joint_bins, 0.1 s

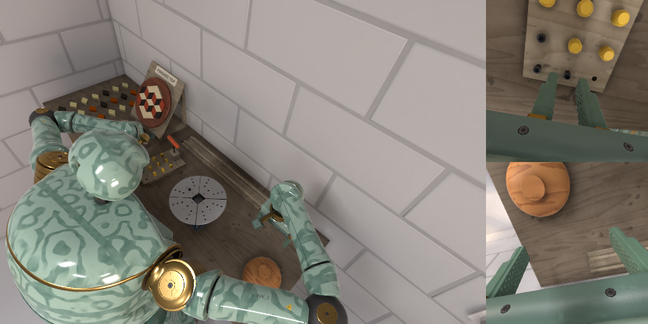R joints 130 71 -110 124 138 -111 94, 409 -320 192, 0 0 -100, 13 99 0, 99. L joints 72 74 -74 132 109 -104 -103, 372 306 54, 0 0 -100, -24 -97 0, 24. Torso joints 259. Base. Camera -29 -420 992, 58 33 -75, 59 -80 10

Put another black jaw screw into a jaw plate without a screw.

128 128 128 128 128 128 128 230 125 128 127 127 124 131 127 55 128 128 128 128
